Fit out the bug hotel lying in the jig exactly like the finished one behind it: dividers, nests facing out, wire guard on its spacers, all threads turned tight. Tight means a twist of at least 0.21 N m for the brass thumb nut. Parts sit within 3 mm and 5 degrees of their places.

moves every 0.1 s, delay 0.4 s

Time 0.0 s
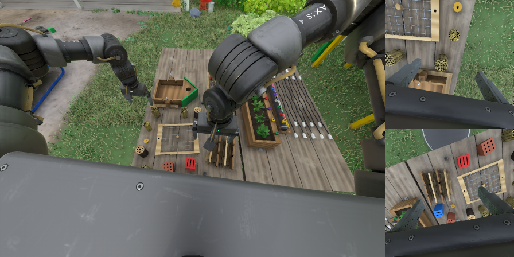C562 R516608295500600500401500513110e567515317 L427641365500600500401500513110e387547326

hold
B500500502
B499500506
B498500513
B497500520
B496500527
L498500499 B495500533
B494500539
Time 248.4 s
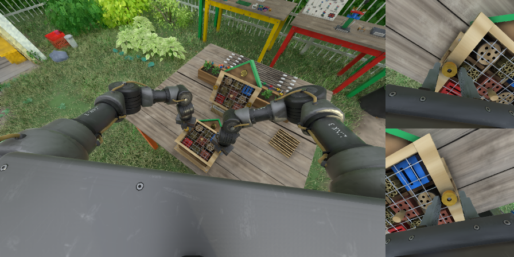C562 R537685310500600500574500433038e588581313 L488685347499600501598501482038e437590329

R501500499500447500500e502501499 L500500500500445500500
R499500500500447500500e500501500 L500500500500445500500e502500500
R500500500500447500500e502504498 L500500500500444500500e502497502
R499499501500447500500 L500499500501444500500e501497501
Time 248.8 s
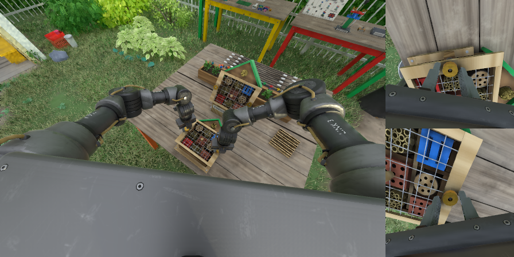C562 R537685310500600500599500512038e585577315 L488685347499600501575500566038e436594327

R500500500500447500500e500500500 L500500500501444500500e500499501
R500500500500447500500e500501500 L500500499500445500500e500500500
R501500499500447500500e502502499 L500499500500445499500e500500500
R500500500500447500500e500499500 L501499500500444499500e500500500
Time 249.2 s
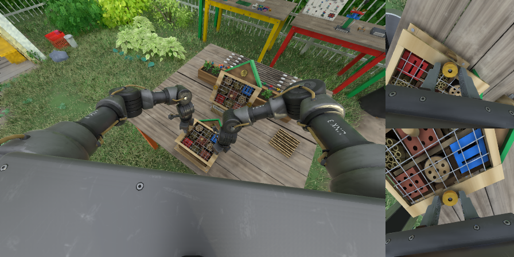C562 R537685310500600500571500570038e586577315 L488684347499600501516499599038e437593327

R500500500500447500500e500501499 L500500500500444500500e500501499
R500500500500455500500e501502499 L500500499500453500500e501501500
R500500500500474500500 L500500500500473500500
L500500500
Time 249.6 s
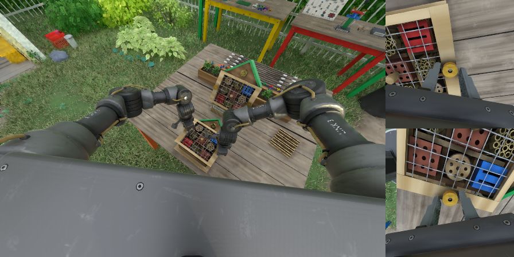C562 R537685310500600500494500600038e585577315 L488684347499600500433499574038e436593327

L500500500500499500500
R500499500500501500479 L500500499500500500479
hold
R500500499500500500500
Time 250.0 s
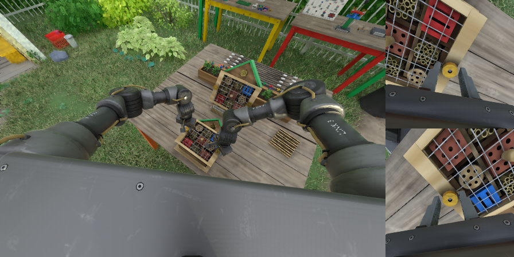C562 R537685310500600500454500589038e586578315 L488684347499600500408499539038e437594327

hold
hold
hold
R500500499500508500500 L500499500500508500500
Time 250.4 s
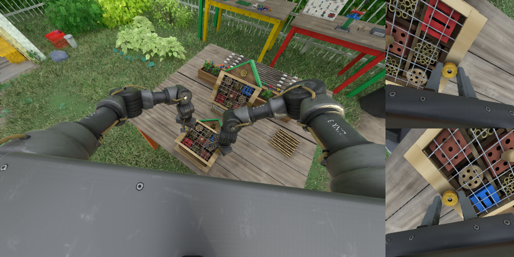C562 R537685310500600500454500589029e586577315 L488684347499600500408499538029e437594327

R500500499500527500500 L500499500500529500500
R500500499500544500500 L501499500500547500500
R501500499500552500500 L501499500500554500500e503485507
R501500499500553500500 L501499500500555500500
R500500499500553500500 L501499500500555500500
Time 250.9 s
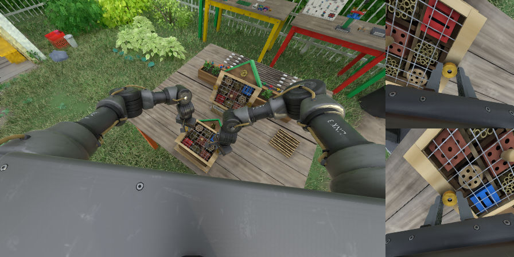C562 R537685310500600500458500591028e586578315 L488684347499600500409499542029e437593327

R500500499500554500500 L501499499500556500500
R500500499500554500500 L501499499500556501500
R500500498500554500500 L501499499500556501500e508484507
R500500498500554500500 L501499499499556500500
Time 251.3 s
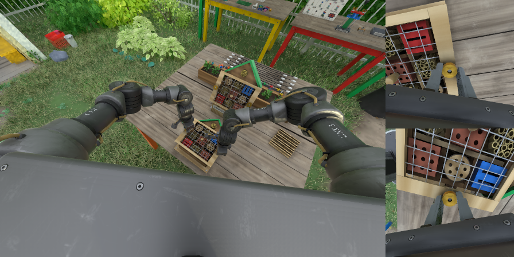C562 R537685310500600500523500597027e589583312 L488685347499600501459499591029e438589329

R500500498500554500500 L501499499499556500500
R500500498500553500500 L501499498499555500500
R500500498500553500500e504509493 L501499498500556501500e511483505
R500500498501554500500e501501499 L501499498500556501500
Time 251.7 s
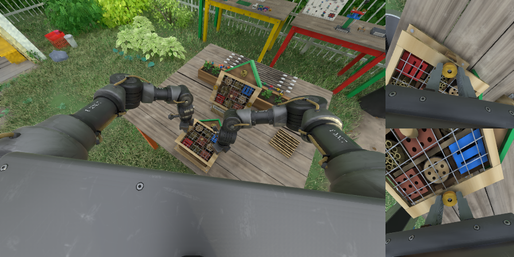C562 R537685310500600500584500554027e591588308 L488685347499600501536499593029e440583331

R499500498501553500500 L501499498499556501500e507491502
R499500498500553500500e500499501 L501499498499556501500e501499500
R499500498500554501500e500498501 L500499498499556500500e499501500
R499500498500554501500 L500499498499555500500e500499500
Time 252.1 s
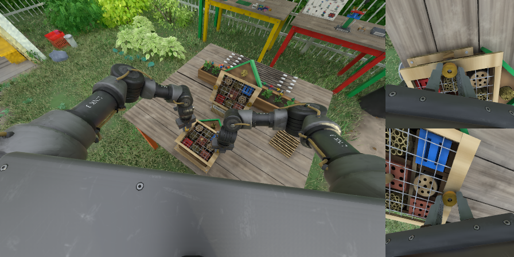C562 R537685310500600500598500481027e593592305 L488685347500600501592500539029e442577334

R499500498500553501500e501501499 L500499498499555501500e501499500
R499500499500553501500 L500499498499555501500e499501499
R499500499500554501500e500499500 L500499498500556500500
R499500499500553501500e500499501 L500499498500556500500e501497500
